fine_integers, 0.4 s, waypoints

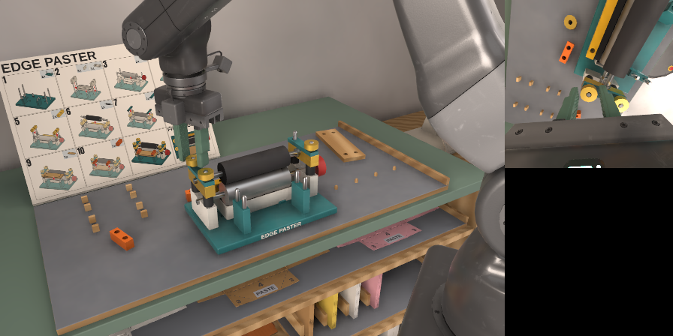R 569 -80 961, 1 0 -100, -99 10 -1, 32. Base. Camera 122 483 1319, 44 -76 -48, -87 -49 -4
56855,-8017,96101,-20990,23305,-41,3226,0,0,0

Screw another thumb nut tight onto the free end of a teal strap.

56855,-7989,96100,-26700,16481,2,1826,0,2,0
